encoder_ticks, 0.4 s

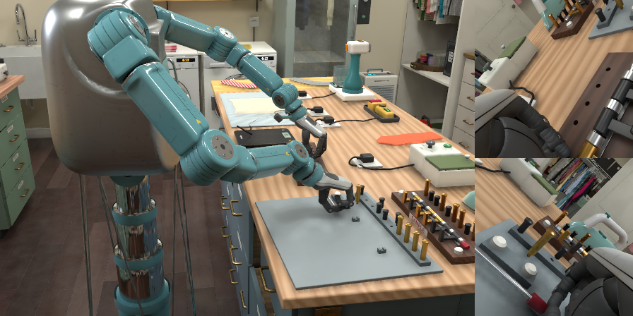R joints 37 26 -62 77 0 -47 65, 555 -161 18, 21 0 -98, 98 2 21, 0, tips 17 40 106, 19 51 109, 6 44 67. L joints 71 32 -107 64 -114 21 -153, 573 205 34, 1 0 -100, -90 43 -1, 0, tips 12 -43 123, 21 -50 125, 4 -51 125. Torso joints 468. Base. Camera 172 -1263 632, 9 92 -37, 99 -10 0
2474,2342,1340,2922,2045,1508,2785,0,17,40,106,19,51,109,6,44,67,2852,2412,830,2775,749,2289,302,0,12,-43,123,21,-50,125,4,-51,125,468,0,0,2048

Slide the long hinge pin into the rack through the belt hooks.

2476,2343,1340,2922,2052,1513,2781,0,18,43,104,20,47,106,6,44,68,2839,2402,826,2757,760,2277,291,0,16,-47,122,20,-47,124,4,-49,124,467,0,0,2048
